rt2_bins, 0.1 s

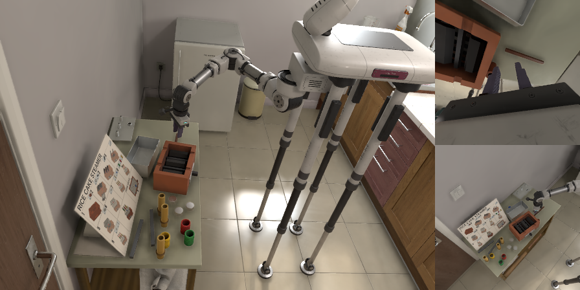R 712 -31 137, 5 -8 -100, 48 -87 9, 32. Base. Camera 712 1255 1113, -12 -77 -62, -99 6 12

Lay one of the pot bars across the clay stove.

0 127 139 130 126 126 101 180 128 128 128
